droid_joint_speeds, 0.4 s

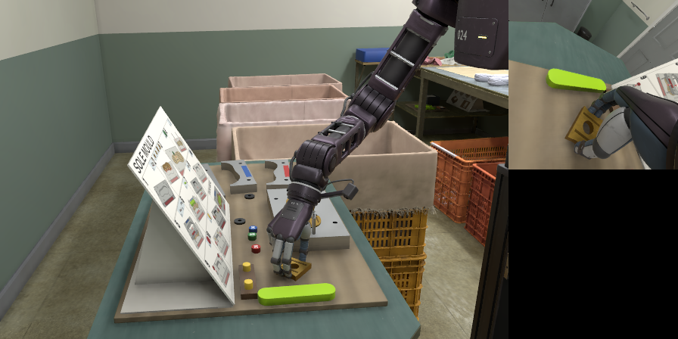R joints 24 16 -57 84 24 -48 8, 444 42 26, 0 0 -100, 71 70 0, 45, tips 13 10 105, 20 66 105, 6 68 105, -8 33 50, -18 33 45. Torso joints 810. Base. Camera 607 784 483, -12 -93 -34, -99 13 -2

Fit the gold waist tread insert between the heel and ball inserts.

[0.13, 0.15, -0.06, 0.21, 0.31, -0.12, -0.22, 0.63, 0.000, 0.000, 0.000, 0.000, 0.000, 0.000, 0.000, 0.000, 0.000, 0.000, 0.000, -0.003, -0.001, 0.000, -0.003, 0.000, 0.000, 0.000, 0.000]
